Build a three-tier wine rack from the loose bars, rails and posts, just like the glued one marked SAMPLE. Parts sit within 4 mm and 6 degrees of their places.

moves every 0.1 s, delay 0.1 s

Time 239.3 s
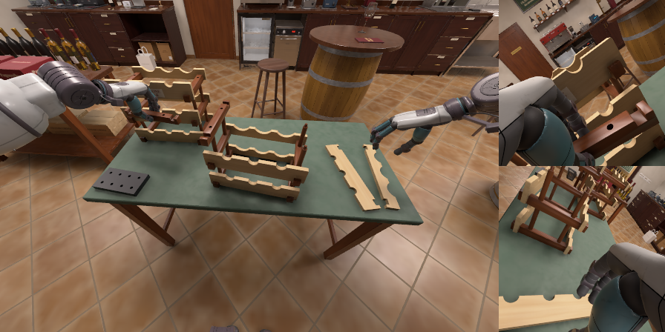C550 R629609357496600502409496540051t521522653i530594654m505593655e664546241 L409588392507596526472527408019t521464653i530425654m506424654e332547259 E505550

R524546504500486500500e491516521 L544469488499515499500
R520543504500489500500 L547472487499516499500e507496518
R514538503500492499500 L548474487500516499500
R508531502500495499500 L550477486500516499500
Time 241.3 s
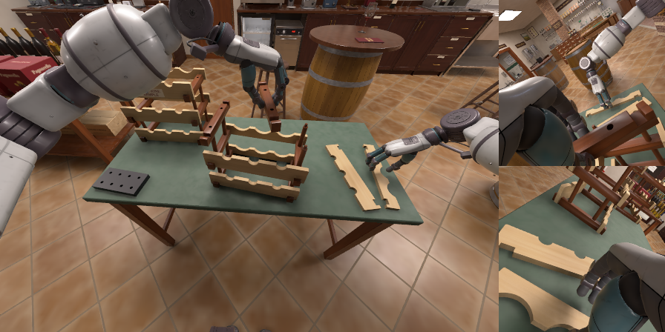C550 R640636359495600501402495519051t521522653i530594654m505593655e659556252 L522563357527596500404527499019t521464653i530425654m506424654e384555320 E505550

L552515486500517500500e549512523
L546520487500514500500t503476493m500507498e544514518
L538524489500511500500e536515512
L523524493500507499500e522514505
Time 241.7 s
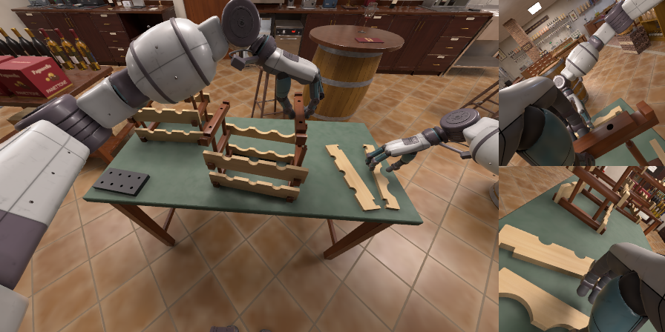C550 R640636359495600501402495519051t521522653i530594654m505593655e659556252 L540570352526596494405526518019t522464653i530425654m506424654e403561327 E505550

L510519497500504499500
L501512499
hold
L500499500
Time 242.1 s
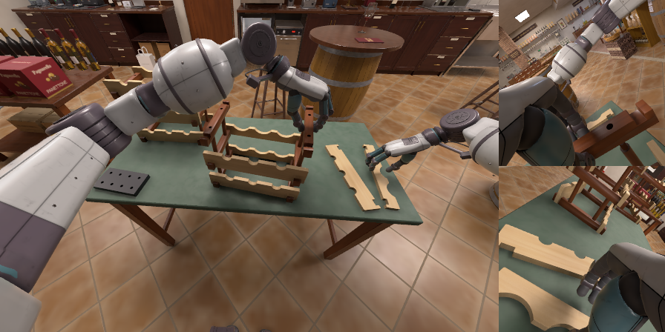C550 R640636359495600501402495519051t521522653i530594654m505593655e660556252 L544577350526596492407527523019t522464653i530425654m506424654e406565327 E505550

hold
hold
hold
L500500500501500502500
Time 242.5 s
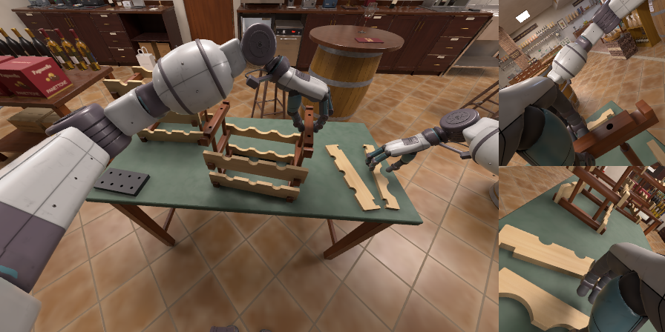C550 R640636359495600501402495519051t521522653i530594654m505593655e659556252 L544577350526596493407527523019t522464653i530425654m506424654e406565327 E505550

L500501500502499503500
L501501500503499504500
L501501500503499504500
hold
